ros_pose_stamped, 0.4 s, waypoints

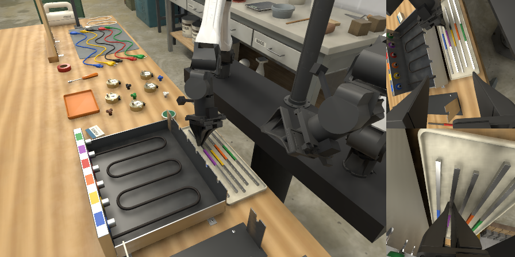R 330 -26 819, 17 43 -89, -99 5 -16, 5. L 265 197 987, 33 -53 -78, -84 22 -50, 75. Camera 660 512 1363, -39 -69 -61, -87 50 -1
right_pose: {position: {x: 0.3303, y: -0.0259, z: 0.8194}, orientation: {x: -0.683, y: 0.691, z: 0.097, w: 0.215}}
right_gripper: {position: 0.0049}
left_pose: {position: {x: 0.2649, y: 0.1969, z: 0.9875}, orientation: {x: 0.531, y: -0.781, z: 0.328, w: 0.013}}
left_gripper: {position: 0.0750}

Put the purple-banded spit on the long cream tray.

right_pose: {position: {x: 0.3303, y: -0.0259, z: 0.8194}, orientation: {x: -0.683, y: 0.692, z: 0.097, w: 0.213}}
right_gripper: {position: 0.0176}
